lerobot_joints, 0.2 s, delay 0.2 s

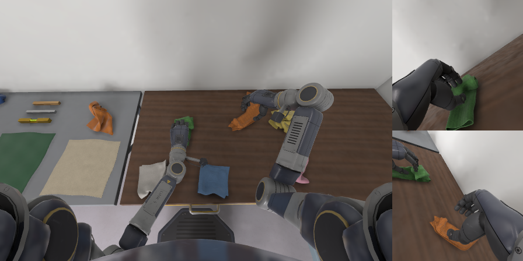R joints 13 26 7 99 36 -97 -48, 511 -219 963, 12 10 -99, 75 64 15, 45, tips 15 17 125, 21 77 125, 4 77 125, -12 77 122, -28 79 110. L joints 18 -9 -43 84 -107 -24 105, 511 49 837, 71 -3 -70, -70 2 -71, 23, tips 15 -28 124, 21 -66 125, 4 -65 125, -12 -65 121, -28 -68 109. Torso joints 623. Base. Head 0 57. Camera 102 -1 1471, 54 0 -84, 0 -100 0
{"right_j1.pos": 13.5, "right_j2.pos": 25.9, "right_j3.pos": 7.0, "right_j4.pos": 98.7, "right_j5.pos": 36.1, "right_j6.pos": -96.8, "right_j7.pos": -47.6, "right_grip.pos": 47, "right_thumb_x.pos": 15.3, "right_thumb_y.pos": 16.7, "right_thumb_z.pos": 124.5, "right_index_x.pos": 20.7, "right_index_y.pos": 76.6, "right_index_z.pos": 125.5, "right_middle_x.pos": 3.9, "right_middle_y.pos": 76.5, "right_middle_z.pos": 125.1, "right_ring_x.pos": -12.4, "right_ring_y.pos": 76.6, "right_ring_z.pos": 121.7, "right_little_x.pos": -27.9, "right_little_y.pos": 78.6, "right_little_z.pos": 109.5, "left_j1.pos": 18.2, "left_j2.pos": -9.2, "left_j3.pos": -43.5, "left_j4.pos": 83.7, "left_j5.pos": -106.7, "left_j6.pos": -24.2, "left_j7.pos": 104.9, "left_grip.pos": 23, "left_thumb_x.pos": 14.8, "left_thumb_y.pos": -28.1, "left_thumb_z.pos": 124.4, "left_index_x.pos": 21.2, "left_index_y.pos": -65.9, "left_index_z.pos": 125.5, "left_middle_x.pos": 4.0, "left_middle_y.pos": -65.4, "left_middle_z.pos": 125.0, "left_ring_x.pos": -12.1, "left_ring_y.pos": -65.5, "left_ring_z.pos": 121.2, "left_little_x.pos": -27.7, "left_little_y.pos": -67.8, "left_little_z.pos": 109.3, "t1.pos": 623.3, "forward.pos": 0.0, "left.pos": 0.0, "turn_left.pos": 0.0, "pan.pos": -0.1, "tilt.pos": 57.4}

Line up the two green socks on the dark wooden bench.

{"right_j1.pos": 13.5, "right_j2.pos": 26.1, "right_j3.pos": 7.0, "right_j4.pos": 98.8, "right_j5.pos": 36.1, "right_j6.pos": -97.0, "right_j7.pos": -47.5, "right_grip.pos": 47, "right_thumb_x.pos": 15.2, "right_thumb_y.pos": 16.9, "right_thumb_z.pos": 124.5, "right_index_x.pos": 20.7, "right_index_y.pos": 76.5, "right_index_z.pos": 125.5, "right_middle_x.pos": 3.9, "right_middle_y.pos": 76.7, "right_middle_z.pos": 125.1, "right_ring_x.pos": -12.4, "right_ring_y.pos": 75.9, "right_ring_z.pos": 121.9, "right_little_x.pos": -27.8, "right_little_y.pos": 78.6, "right_little_z.pos": 109.5, "left_j1.pos": 28.7, "left_j2.pos": -13.3, "left_j3.pos": -52.4, "left_j4.pos": 92.2, "left_j5.pos": -78.8, "left_j6.pos": -24.9, "left_j7.pos": 72.4, "left_grip.pos": 23, "left_thumb_x.pos": 15.2, "left_thumb_y.pos": -27.5, "left_thumb_z.pos": 124.0, "left_index_x.pos": 21.3, "left_index_y.pos": -66.1, "left_index_z.pos": 125.1, "left_middle_x.pos": 3.9, "left_middle_y.pos": -65.3, "left_middle_z.pos": 124.9, "left_ring_x.pos": -12.1, "left_ring_y.pos": -65.5, "left_ring_z.pos": 121.2, "left_little_x.pos": -28.3, "left_little_y.pos": -68.0, "left_little_z.pos": 109.7, "t1.pos": 622.3, "forward.pos": 0.0, "left.pos": 0.0, "turn_left.pos": 0.0, "pan.pos": -0.1, "tilt.pos": 57.4}
